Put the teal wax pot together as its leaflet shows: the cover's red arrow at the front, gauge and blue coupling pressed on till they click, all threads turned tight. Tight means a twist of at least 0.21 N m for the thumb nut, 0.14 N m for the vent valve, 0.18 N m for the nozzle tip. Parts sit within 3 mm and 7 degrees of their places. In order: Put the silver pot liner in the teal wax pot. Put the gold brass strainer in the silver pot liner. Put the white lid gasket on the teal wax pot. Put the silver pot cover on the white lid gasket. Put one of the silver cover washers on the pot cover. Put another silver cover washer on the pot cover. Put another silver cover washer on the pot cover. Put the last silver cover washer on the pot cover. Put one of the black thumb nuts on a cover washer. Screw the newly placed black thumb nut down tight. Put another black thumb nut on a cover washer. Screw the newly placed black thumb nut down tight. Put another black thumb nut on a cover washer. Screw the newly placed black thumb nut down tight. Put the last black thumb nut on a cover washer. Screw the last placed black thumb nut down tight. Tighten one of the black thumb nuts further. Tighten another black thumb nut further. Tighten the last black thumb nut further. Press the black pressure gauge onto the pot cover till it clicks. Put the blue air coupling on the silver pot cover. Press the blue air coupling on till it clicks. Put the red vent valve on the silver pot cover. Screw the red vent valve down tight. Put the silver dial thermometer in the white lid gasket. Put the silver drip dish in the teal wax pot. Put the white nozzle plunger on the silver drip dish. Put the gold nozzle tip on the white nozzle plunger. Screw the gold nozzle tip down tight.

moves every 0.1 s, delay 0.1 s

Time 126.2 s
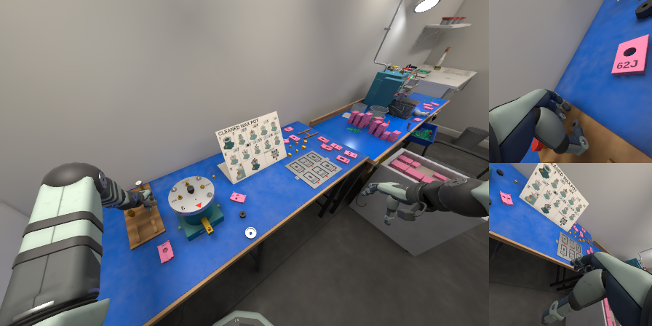C542 R598607316502600499492501600081t513490603i518589604m503590605r489590602e626564232 L388668358499600503526503404020t514484591i514438592m505463562r491466555e415564300

hold
L500500499t500499500
L500503499
L499506499
L499508499
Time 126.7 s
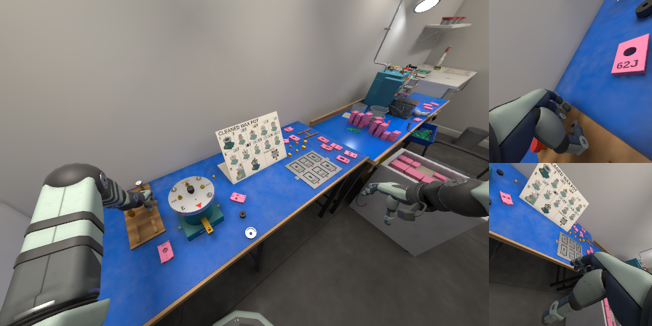C542 R598607316502600499492501600081t513490603i518589604m503590605r489590602e626564232 L388669359499600503526503403020t514483591i514439592m505463562r491466555e415564300

L500509500
L500508500
L500505499
L500503498
L500502499
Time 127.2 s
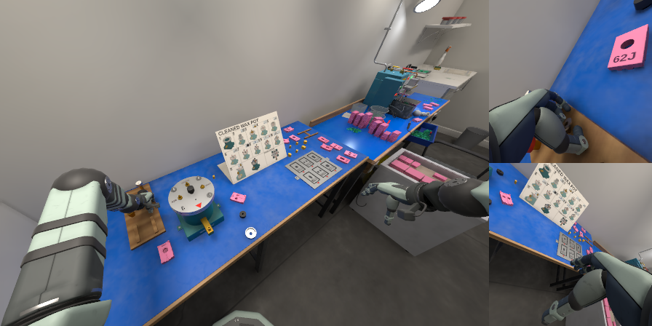C542 R598607316502600499492501600081t513490603i518589604m503590605r489590602e626564232 L388673359499600503526503403019t514483591i514439592m505463562r491466555e415568300

Li500500499
hold
L499502499t500501500
hold
Lt500499500i500501500
Lt500496501i500504501
hold
Lt500496501i500505501
